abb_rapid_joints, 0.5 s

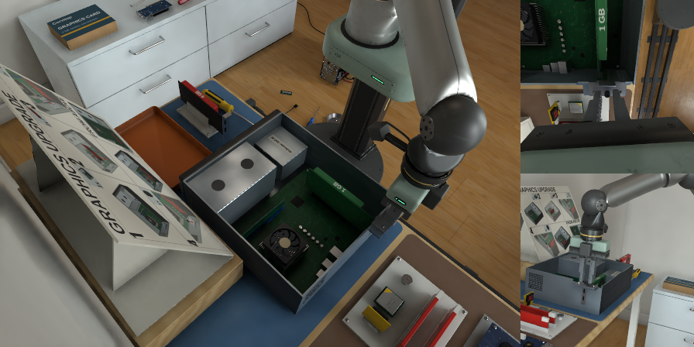R joints -19 48 34 73 -27 66 -40, 532 392 114, 0 0 -100, -100 -9 0, 18. Torso joints 470. Camera 961 449 693, -44 -39 -81, -71 70 5
MoveAbsJ [-19.2,48.2,34.1,73.3,-27.3,66.3,-40.0], vmax, fine, tool0;
g_MoveTo 17.7;
Set_torso [469.6];

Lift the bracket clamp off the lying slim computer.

MoveAbsJ [-22.5,43.9,32.9,78.9,-37.7,65.3,-50.0], vmax, fine, tool0;
